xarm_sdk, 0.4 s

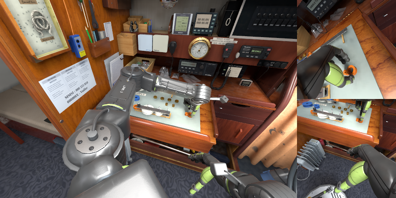R 282 141 63, -42 30 -86, 73 67 -12, 96, tips 15 -12 123, 21 106 124, 4 106 125, -13 107 122, -28 104 102. L 531 372 46, 0 0 -100, -65 -76 0, 40, tips 15 -19 124, 23 -74 125, 6 -75 125, -10 -40 66, -22 -39 59. Base. Head 59 38. Camera 66 77 529, 40 67 -62, 86 -51 0
right.set_servo_cartesian([282.3, 141.1, 63.3, -171.9, -30.1, 128.4])
right.set_gripper_position(850)
right.move_thumb(15.0, -12.0, 123.1)
right.move_index(21.1, 105.7, 124.2)
right.move_middle(4.0, 106.3, 125.3)
right.move_ring(-12.5, 106.7, 121.6)
right.move_little(-28.1, 104.4, 102.2)
left.set_servo_cartesian([530.7, 372.3, 45.9, -179.8, 0.1, -40.5])
left.set_gripper_position(356)
left.move_thumb(15.1, -19.1, 124.1)
left.move_index(23.4, -73.9, 124.9)
left.move_middle(6.2, -74.8, 124.8)
left.move_ring(-9.8, -40.2, 66.2)
left.move_little(-21.7, -39.3, 59.1)
base.move(0.0, 0.0, 0.0)
head.move(59.4, 38.5)

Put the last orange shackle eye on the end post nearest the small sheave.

right.set_servo_cartesian([282.1, 141.1, 63.3, -171.9, -30.1, 128.4])
left.set_servo_cartesian([530.0, 371.9, 39.9, -180.1, 0.0, -40.2])
left.set_gripper_position(361)
left.move_thumb(15.2, -18.2, 123.7)
left.move_middle(6.1, -75.5, 124.8)
left.move_ring(-9.9, -40.3, 65.5)
left.move_little(-21.5, -39.3, 59.2)
base.move(0.1, -0.1, 0.0)
